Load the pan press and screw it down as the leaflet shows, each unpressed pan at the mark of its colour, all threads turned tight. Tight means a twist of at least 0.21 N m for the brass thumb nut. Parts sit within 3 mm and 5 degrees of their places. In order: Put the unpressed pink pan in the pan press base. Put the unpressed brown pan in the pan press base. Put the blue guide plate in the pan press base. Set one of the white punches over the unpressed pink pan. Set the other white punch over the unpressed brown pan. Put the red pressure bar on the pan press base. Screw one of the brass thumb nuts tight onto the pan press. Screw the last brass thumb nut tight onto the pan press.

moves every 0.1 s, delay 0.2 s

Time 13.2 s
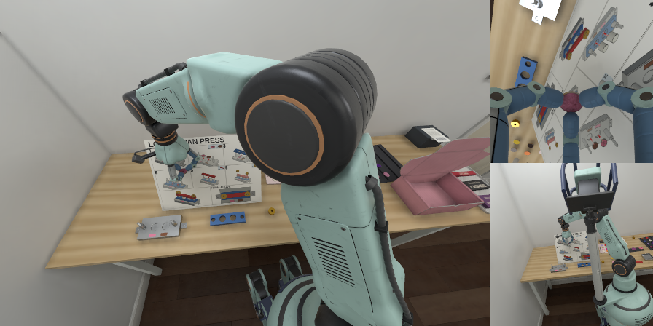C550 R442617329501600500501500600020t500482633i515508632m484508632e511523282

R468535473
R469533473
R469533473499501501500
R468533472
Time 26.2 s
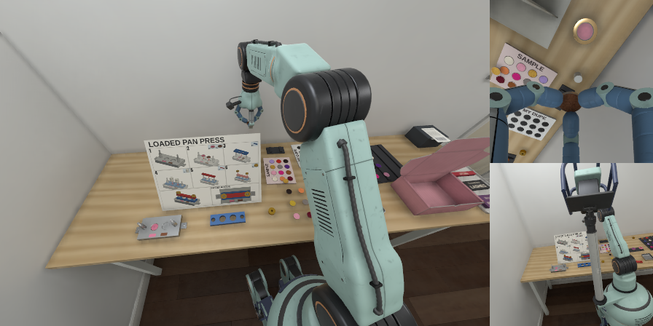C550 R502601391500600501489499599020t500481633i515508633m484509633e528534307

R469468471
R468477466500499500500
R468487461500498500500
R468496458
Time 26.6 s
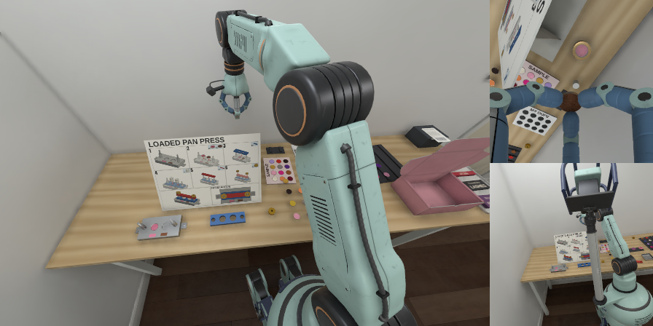C550 R487584378500600501487500599020t500481633i515508633m484509633e524528299

R468505457499499501500
R469512458499499501500
R470519459499498500500
R471524461
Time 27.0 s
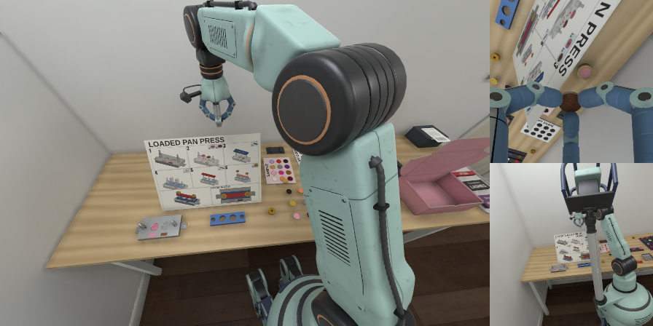C550 R474585362500600500485500599020t500481633i515508633m484509633e523521288

R471528465500499501500
R471532467500498501500
R472534471
R471537473499499500500
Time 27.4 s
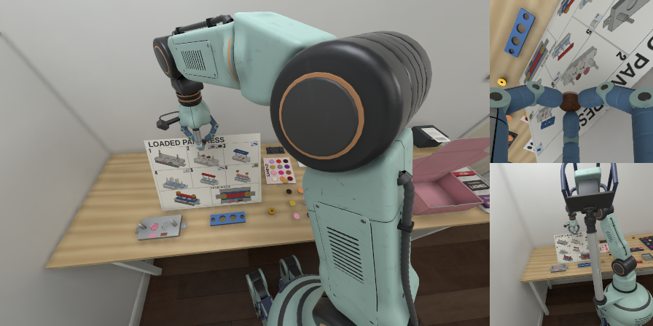C550 R461596345500600501483499599020t500481633i515508633m484509633e520519282

R472538475499499500500
R473540476500498501500
R474540475
R474539474i496497498m505496496
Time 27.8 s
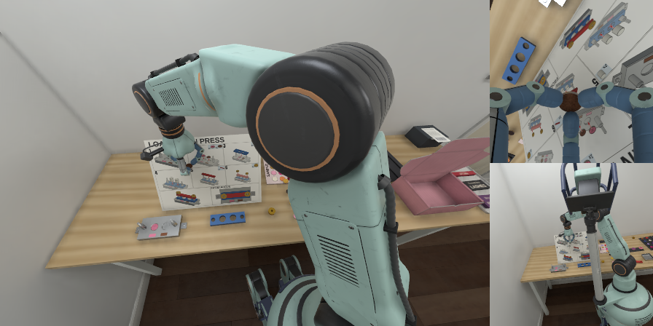C550 R449612334501600500481500598020t500481633i515508633m484509633e513522283

R473539474499499500500
R473540472
R474539472500499501500
R476538471500499501500
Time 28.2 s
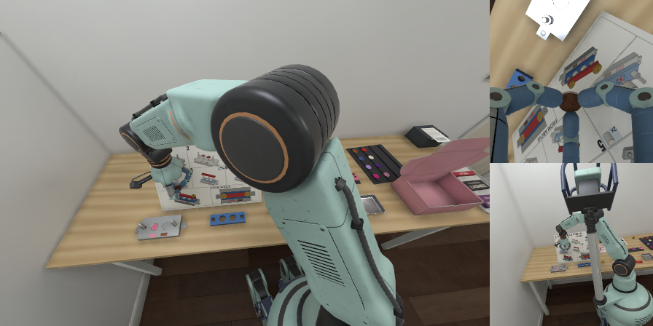C550 R437630322501600500479500598020t500481633i515507633m484508632e503528283

R477537471500499501500
R478536473500499501500
R483531479
R490523486
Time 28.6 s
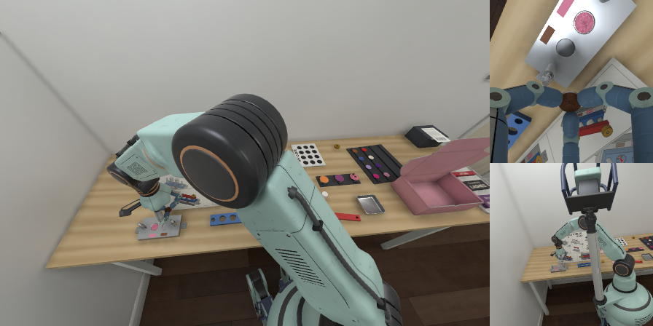C550 R427646310500600500478500597020t500481633i515507633m484508632e492536281

R496513493
hold
R500500500
hold
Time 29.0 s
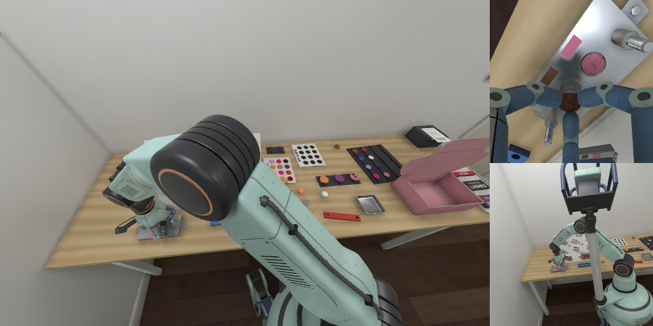C550 R423655304500600500477500597020t500481633i515507633m484508632e488539281

hold
R500505501
R500510501
R500511501
R500508500
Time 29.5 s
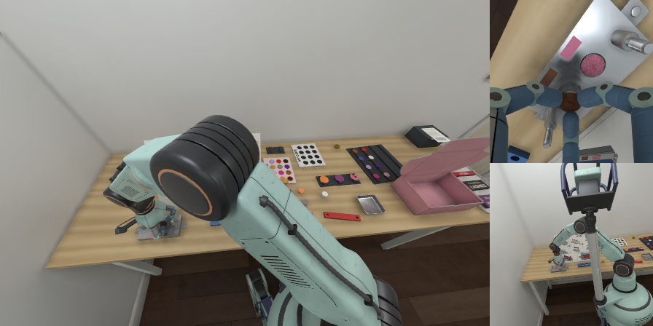C550 R423657305500600500477500597020t500481633i515507633m484508632e488540282

R500506500
R500505500
hold
hold
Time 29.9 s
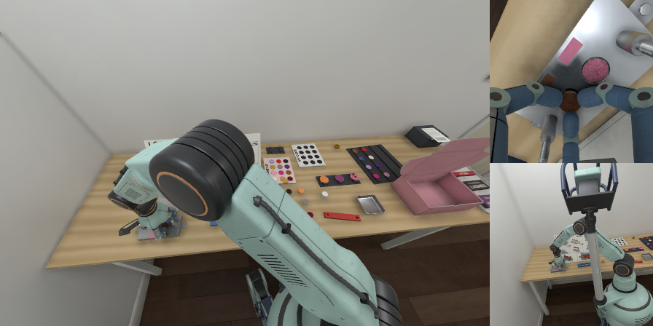C550 R423660305500600500477500597020t500481633i515507633m484508632e487542282

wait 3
Rt500502499i498499499m502498499
Rt500501500i499500500m501500500
Rt500498500i502501500m498501500
Rt500495500i504502500m496502500
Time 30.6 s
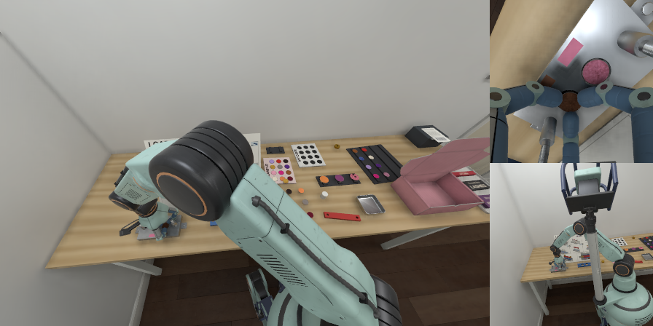C550 R423660305500600500477500597020t500481633i515507633m484508633e486542282

hold
Rt500498500i504503500m497502500
hold
hold
